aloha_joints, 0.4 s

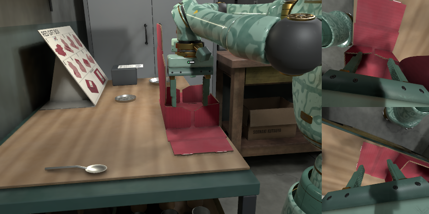R joints 106 52 -91 110 129 -109 60, 480 -237 961, 2 2 -100, -55 83 1, 62. L joints 94 19 -78 90 125 -124 22, 516 58 946, 1 1 -100, 100 -3 1, 70. Torso joints 263. Base. Camera 628 738 1163, -5 -95 -32, -100 7 -4
[1.637, 0.327, -1.364, 1.572, 2.190, -2.161, 0.377, 0.64, 1.847, 0.914, -1.590, 1.926, 2.252, -1.910, 1.045, 0.57, 0.263, 0.000, 0.000, 0.000]

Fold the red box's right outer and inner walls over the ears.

[1.608, 0.325, -1.365, 1.562, 2.172, -2.149, 0.362, 0.66, 1.776, 1.033, -1.645, 1.759, 2.137, -1.832, 1.186, 0.57, 0.262, 0.000, 0.000, 0.000]
